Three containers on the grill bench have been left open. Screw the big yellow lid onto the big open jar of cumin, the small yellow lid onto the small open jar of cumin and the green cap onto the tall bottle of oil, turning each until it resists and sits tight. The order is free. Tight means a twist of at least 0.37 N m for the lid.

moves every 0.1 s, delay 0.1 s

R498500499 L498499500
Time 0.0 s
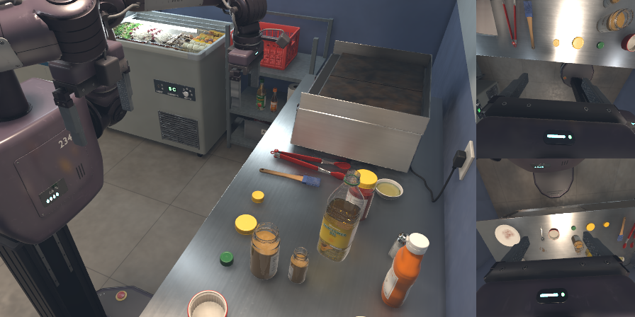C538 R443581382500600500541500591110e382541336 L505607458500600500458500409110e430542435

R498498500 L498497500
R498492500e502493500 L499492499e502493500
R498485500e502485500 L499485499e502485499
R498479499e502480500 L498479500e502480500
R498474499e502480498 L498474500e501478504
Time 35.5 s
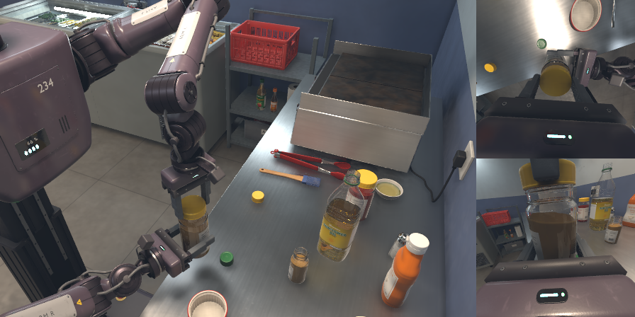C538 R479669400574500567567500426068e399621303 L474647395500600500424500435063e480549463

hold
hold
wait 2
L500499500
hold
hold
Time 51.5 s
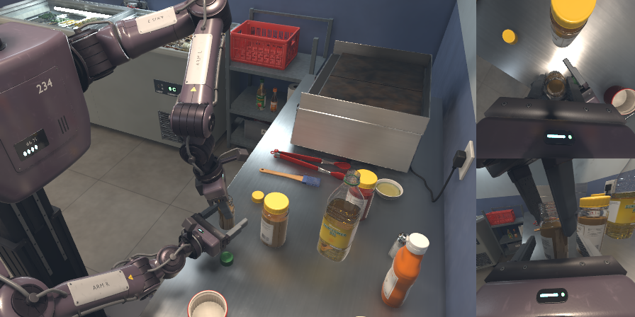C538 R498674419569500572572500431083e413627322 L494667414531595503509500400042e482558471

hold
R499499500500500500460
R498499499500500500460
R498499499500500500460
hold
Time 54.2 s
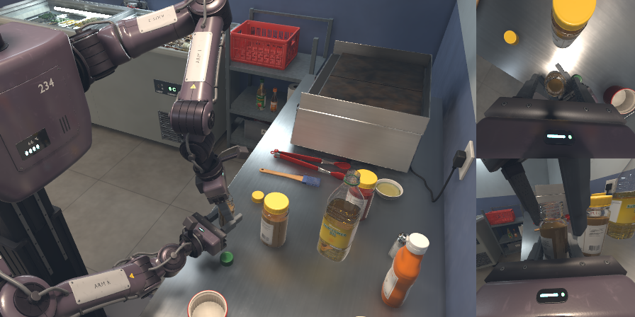C538 R498674419569500572572500431041e413627322 L494664414531595503509500400069e482557472

L498462508494481501500
L503469514490468501494
L508485519487457502500
L512497522487452503500e493509526
R500499499 L514501522487450503500e493510523
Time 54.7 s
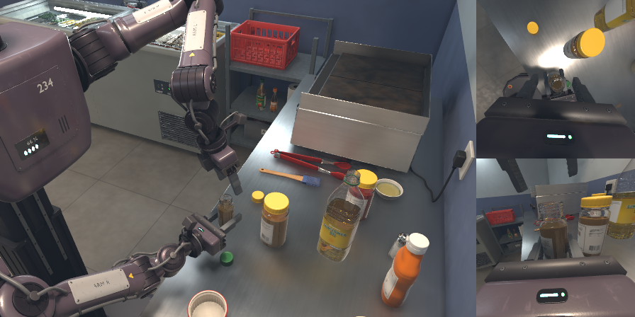C538 R498674419569500572572500431041e413627322 L496651421526596502560485421069e477554485

L514500521488449502500e493512522
L512500522488449502500e492513520
L511499522489450502500e492512518
L512500521490450502500e493510515
L512504520491449503500e495510511
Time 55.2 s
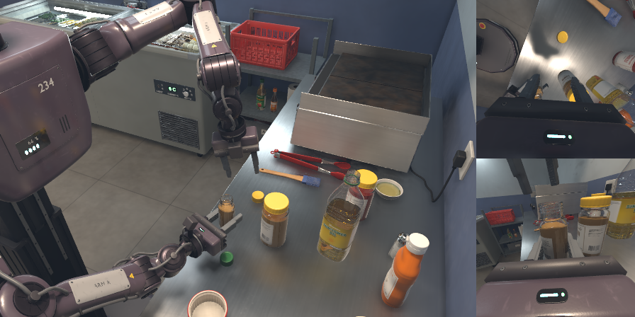C538 R498674419569500572572500431041e413627322 L505651433519598502598481509063e472560498

L510511517491448503500e497511508
L508516515492449502500e499511505
L507519514494449503500
L507520513494449503500
L507520513494448503500
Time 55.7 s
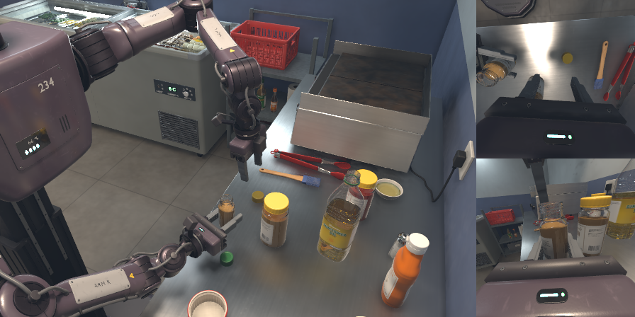C538 R498674419569500572572500431041e413627322 L511659442510599501546494588063e470566503

L506520514496448503500
L506520513497448503500e505508495
L506521512497449503500e504507496
L506521512498450503500e505509495
L505522511499457503500
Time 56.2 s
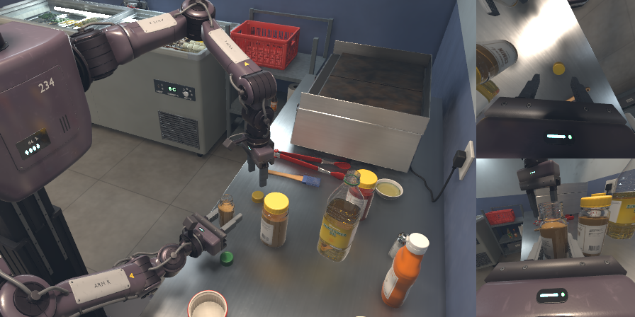C538 R498674419569500572572500431041e413627322 L515671450503600500451501587063e471572503

L503524507499471502500
L501520504500484501500
L500508501500494500500
hold
hold
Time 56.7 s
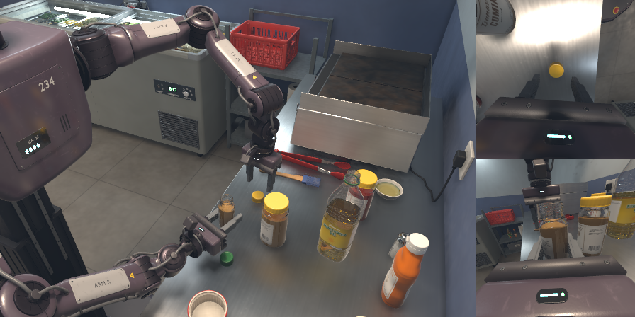C538 R498674419569500572572500431041e413626323 L517681453499600500422500562063e473577501

hold
L498499500
hold
L498499499
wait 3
L498507499
L498516499
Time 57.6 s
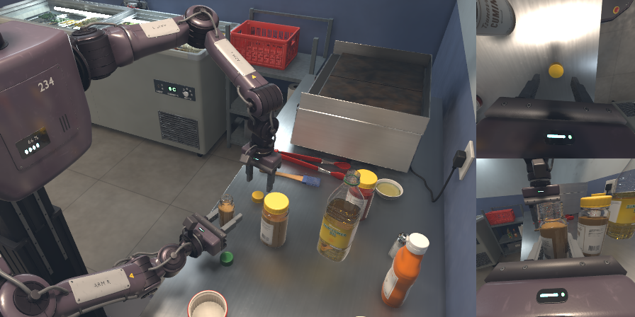C538 R498674419569500572572500431041e413626323 L517681452500600500422500563063e473577501

L499522500
L499524500
L498521500
L498515499
L499507499
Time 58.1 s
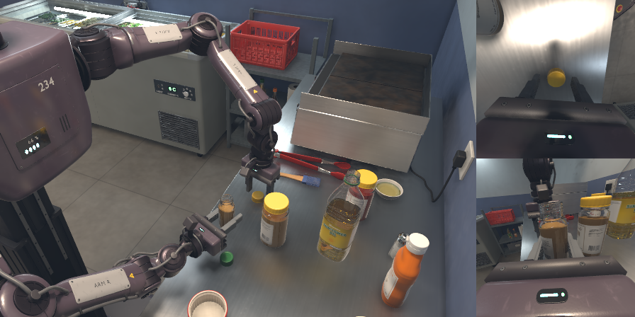C538 R498674419569500572572500431041e413626323 L517692452499600500422499563063e475581498

hold
hold
L499498500500500499493
hold
L498499499500500500500
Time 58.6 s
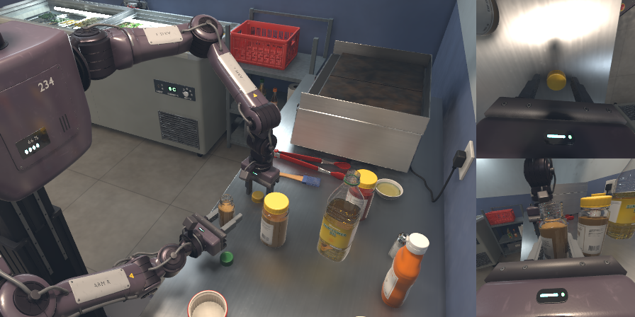C538 R498674419569500572572500431041e413626323 L517694453500600500422500563063e475582498

L498499499
L498499500500500500493
hold
L499499499500500500493
L499499499
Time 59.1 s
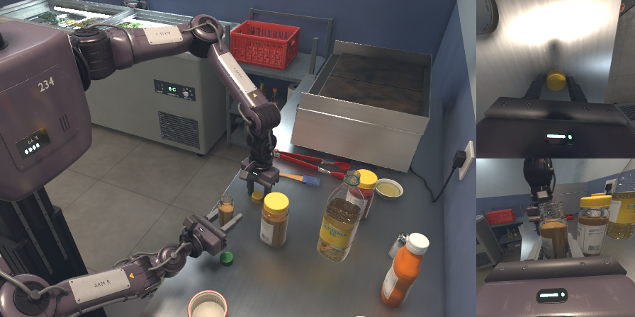C538 R498674419569500572572500431041e413626323 L517694453500600500422500563043e475582498

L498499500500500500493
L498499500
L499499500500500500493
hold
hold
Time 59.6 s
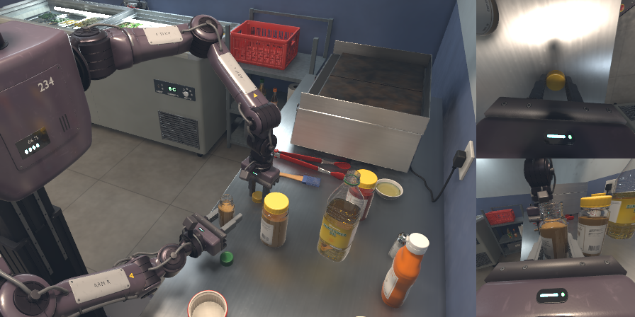C538 R498674419569500572572500431041e413626323 L517694453500600500422500563038e475582498

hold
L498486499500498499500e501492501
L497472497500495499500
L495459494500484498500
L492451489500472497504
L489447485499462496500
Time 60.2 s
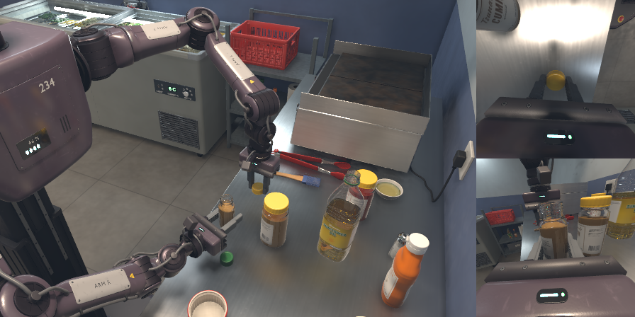C538 R498674419569500572572500431041e413627322 L516681451503600499412503548039e473578501

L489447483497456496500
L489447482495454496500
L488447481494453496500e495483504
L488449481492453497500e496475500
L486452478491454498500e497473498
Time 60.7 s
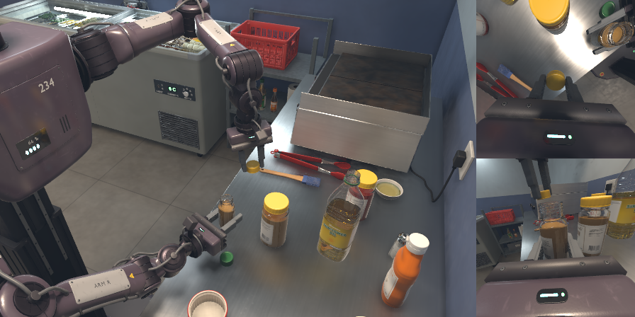C538 R498674419569500572572500431041e413627322 L510652441512599496407510466039e468572507

L480465470489456499500e501477492
L474480461489460500500e507479484
L471492456492472500500e514482475
L470502455496486500500e519486469
L476518465498494501500
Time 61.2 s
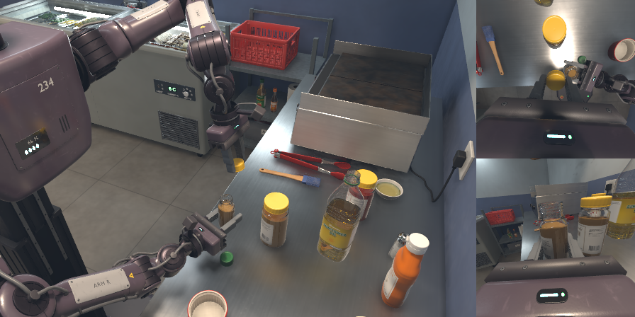C538 R498674419569500572572500431041e413627322 L496640420519598491450501413038e472558497

L484530478
L492530491
L497522499
L498511501
L498503500
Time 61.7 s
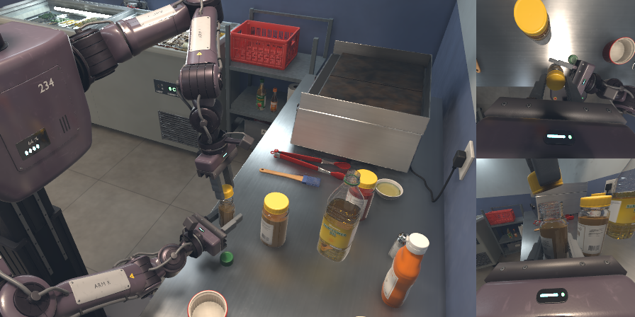C538 R498674419569500572572500431041e413627323 L492653415518598490452500412038e477561491

hold
hold
hold
hold
L498503500
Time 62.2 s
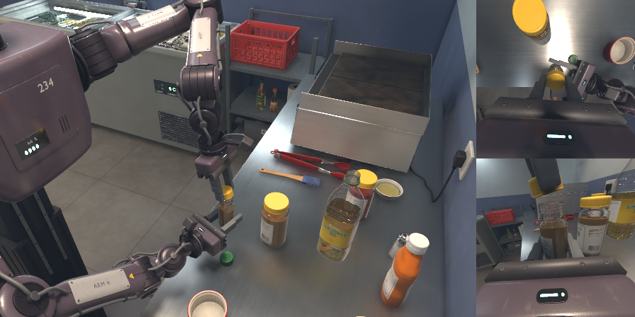C538 R498674419569500572572500431041e413627322 L492653414518598490451500413038e477561491

L498506500
L498505499
L499503499
L500502498
L502501497
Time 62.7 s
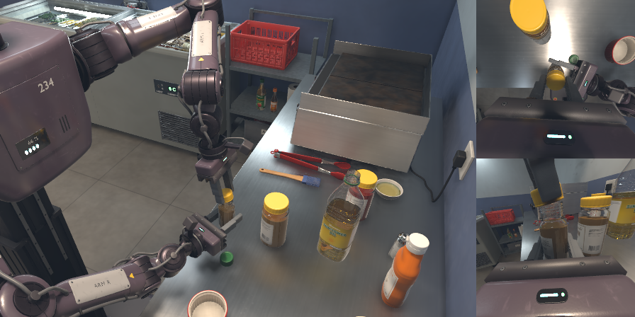C538 R498674419569500572572500431041e413627322 L492656414518598490452500413038e477563490

L501500498503500505500
L500500499505500509500
L499501499506500511500
L498502499506500511500
L498502500504500507500
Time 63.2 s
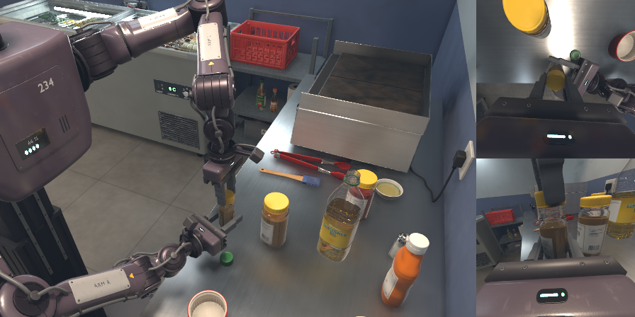C538 R498674419569500572572501431041e413627322 L493657414504600498452500413038e480562485

L498501500
hold
hold
hold
hold
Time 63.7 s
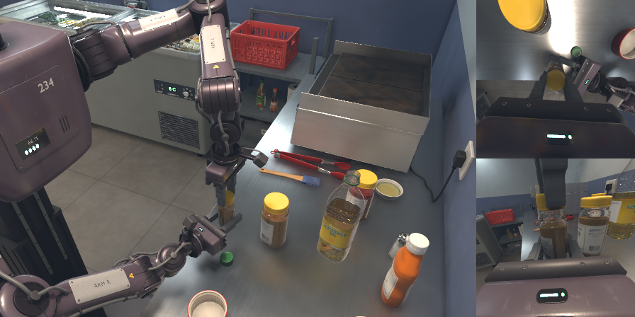C538 R498674419569500572572500431041e413627322 L493657414500600500452500413038e481562482

hold
hold
L498503500
L498506500500502500500
L498504500500514500500
